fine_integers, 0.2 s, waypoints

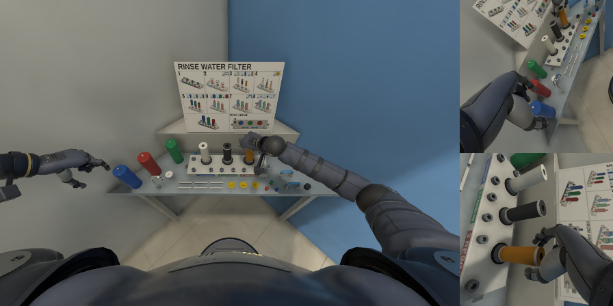R 563 -102 150, 43 -24 -87, 50 86 0, 53, tips 15 13 124, 24 81 125, 6 81 125, -10 40 66, -22 39 59. L 349 444 281, 0 0 -100, -78 62 0, 43, tips 15 -8 125, 15 -86 126, 6 -44 74, -10 -40 66, -21 -39 60. Base. Head 0 55. Camera 122 0 737, 57 0 -82, 0 -100 0
56261,-10199,14959,6874,25463,-1747,5323,1460,1256,12430,2425,8077,12512,634,8080,12534,-972,3999,6570,-2157,3950,5880,34857,44377,28144,-13611,28289,-42,4253,1471,-758,12453,1461,-8631,12573,626,-4390,7424,-958,-3989,6597,-2097,-3917,5957,0,0,0,-5,9599

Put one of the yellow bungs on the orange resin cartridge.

55432,-10365,17823,7074,25731,-1659,5339,1465,1253,12431,2423,8098,12513,627,8121,12528,-975,3974,6554,-2132,3956,5873,34865,44378,28163,-13610,28287,-42,4217,1477,-795,12454,1457,-8645,12572,627,-4391,7434,-963,-3980,6595,-2074,-3920,5965,0,-1,-3,1,9597
